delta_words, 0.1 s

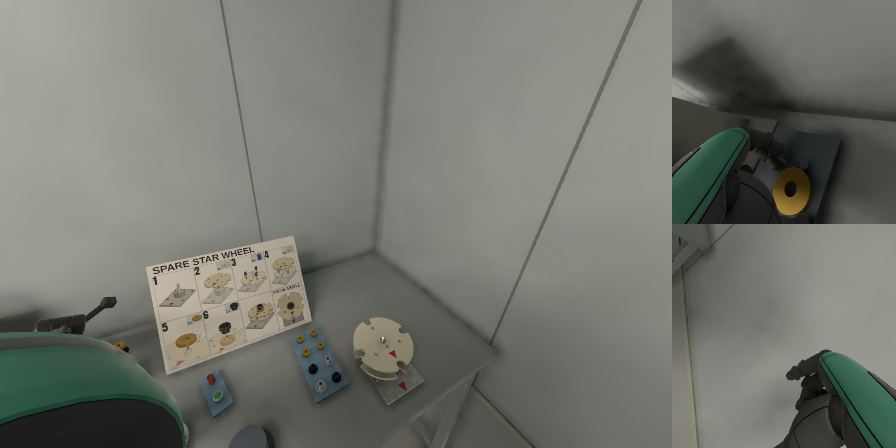R 597 356 -175, 37 93 0, 32 -13 94, 64, tips 15 -7 124, 15 101 125, 6 44 74, -10 41 66, -21 39 60. L -714 612 386, -2 100 1, 98 2 -21, 58, tips 15 -10 125, 24 -83 126, 6 -83 125, -10 -40 66, -22 -39 60. Base. Head 28 25. Camera 1489, 0 43 90, 100 1 0

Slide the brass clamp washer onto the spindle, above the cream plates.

R right 0t500499500i500500500m500500500r500500499l500500500 L right 1 down 2 tipaway 0 close 6t500495500i500505500m500505500r500500500l500500500 B500500500
